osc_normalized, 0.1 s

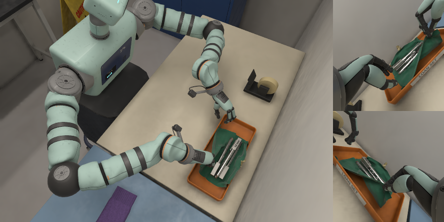R 616 -139 78, 13 25 -96, 95 25 19, 0, tips 9 40 104, 15 39 104, 1 42 107. L 593 35 96, 16 -12 -98, -97 14 -17, 21, tips 13 -22 105, 18 -56 105, 4 -56 105. Base. Camera 654 -457 883, -28 44 -85, 85 52 -1

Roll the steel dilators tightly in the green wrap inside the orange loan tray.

[0.030, -0.001, 0.011, -0.019, 0.003, -0.034, 1.00, 0.000, 0.000, 0.000, 0.000, 0.000, 0.000, 0.000, 0.000, 0.000, 0.000, 0.000, 0.000, 0.000, 0.000, 0.000, 0.48, 0.000, 0.000, 0.000, 0.000, 0.000, 0.000, 0.000, 0.000, 0.000, 0.000, 0.000, 0.000]
